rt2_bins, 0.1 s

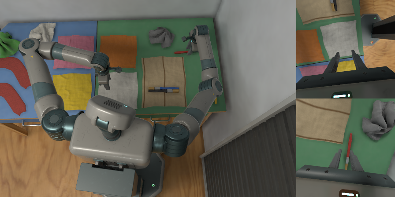R 760 -312 878, 9 13 -99, 97 20 11, 34. L 410 137 1013, 0 0 -100, -99 -13 0, 50. Base. Camera -131 -153 2357, 34 4 -94, 13 -99 1

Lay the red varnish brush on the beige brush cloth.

0 128 128 128 128 128 128 188 128 128 128 128 128 128 155 128 128 128
